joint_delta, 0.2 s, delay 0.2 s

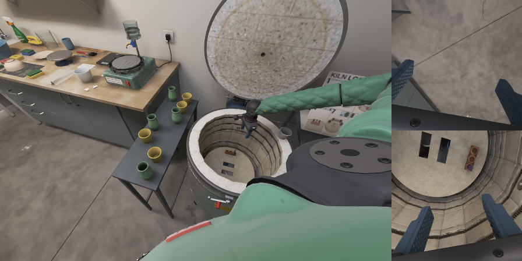R joints 54 86 -93 109 -108 54 -43, 500 -624 509, 0 -1 -100, 95 -31 0, 66. L joints 149 87 -129 102 97 -109 15, 592 692 1053, 0 0 -100, 0 100 0, 110. Torso joints 803. Base. Head -30 50. Camera 125 -38 1267, 55 -32 -77, -50 -87 0

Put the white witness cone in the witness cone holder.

R513602520600521527490500 L500499500499501499500500 T499 B500500500
